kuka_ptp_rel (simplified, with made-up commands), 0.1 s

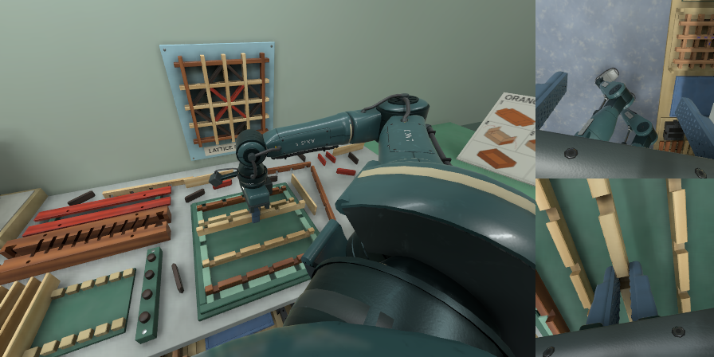R joints 101 78 -111 125 -93 80 -13, 348 -324 77, 0 1 -100, 86 -51 -1, 11. L joints 98 94 -92 128 -87 95 81, 308 387 147, 0 0 -100, 72 -69 0, 110. Torso joints 401. Base. Head -50 38. Camera 85 -66 492, 51 -60 -62, -77 -64 0

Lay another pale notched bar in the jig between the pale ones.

R: PTP_REL {A1 -1.54, A2 -0.45, A3 -0.61, A4 -0.37, A5 -1.39, A6 -1.63, A7 0.34}
R: GRIP(0.0)
